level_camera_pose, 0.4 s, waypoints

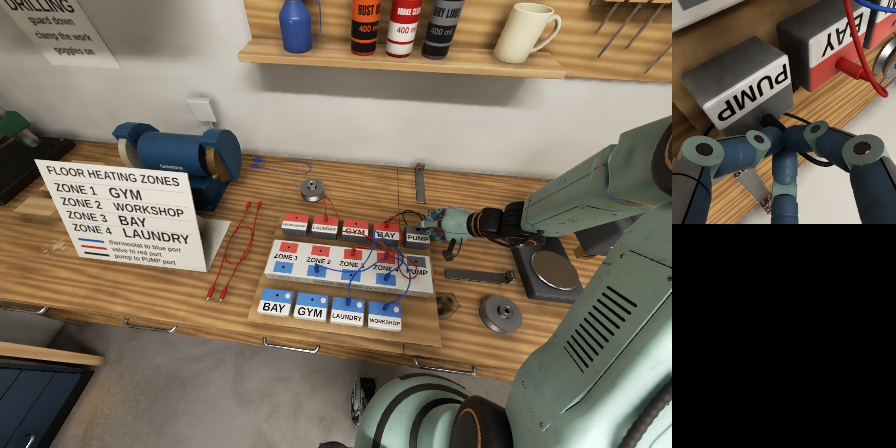R 258 572 400, -47 73 50, -40 -68 61, 1, tips 0 -9 145, 9 3 143, -6 4 142. Base. Camera 675, 0 82 58, 100 0 0
R564643350453573550460432561001t500500500i500500500m500500500 B500500500

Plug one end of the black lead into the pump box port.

R564645350453573550460432561012t500485505i485495491m515490488
